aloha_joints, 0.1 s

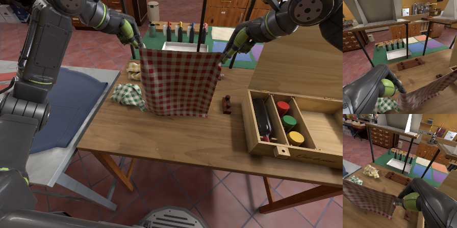R joints 97 42 -73 100 79 -72 66, 540 -89 289, -3 42 -91, 100 4 -1, 0, tips 14 43 125, 17 52 126, 7 45 63, -10 43 56, -22 42 51. L joints 69 38 -29 101 66 -93 55, 542 164 296, 1 -50 -86, -100 -3 1, 0, tips 10 -60 117, 22 -26 113, 6 -48 63, -10 -43 56, -22 -42 51. Torso joints 364. Base. Head 8 50. Camera 100 11 528, 63 9 -77, 14 -99 0
[1.196, 0.664, -0.512, 1.768, 1.149, -1.622, 0.959, 0.00, 0.010, -0.060, 0.117, 0.022, -0.026, 0.113, 0.006, -0.048, 0.063, -0.010, -0.043, 0.056, -0.022, -0.042, 0.051, 1.691, 0.733, -1.272, 1.747, 1.380, -1.259, 1.158, 0.00, 0.014, 0.043, 0.125, 0.017, 0.052, 0.126, 0.007, 0.045, 0.063, -0.010, 0.043, 0.056, -0.022, 0.042, 0.051, 0.364, 0.000, 0.000, 0.000, 0.141, 0.873]

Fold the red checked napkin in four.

[1.119, 0.698, -0.501, 1.843, 1.145, -1.604, 0.987, 0.00, 0.018, -0.075, 0.109, 0.023, -0.019, 0.108, 0.006, -0.045, 0.063, -0.010, -0.043, 0.056, -0.022, -0.042, 0.051, 1.650, 0.767, -1.284, 1.828, 1.344, -1.245, 1.216, 0.00, 0.020, 0.081, 0.106, 0.024, 0.015, 0.104, 0.007, 0.044, 0.063, -0.010, 0.044, 0.056, -0.022, 0.042, 0.051, 0.364, 0.000, 0.000, 0.000, 0.142, 0.873]
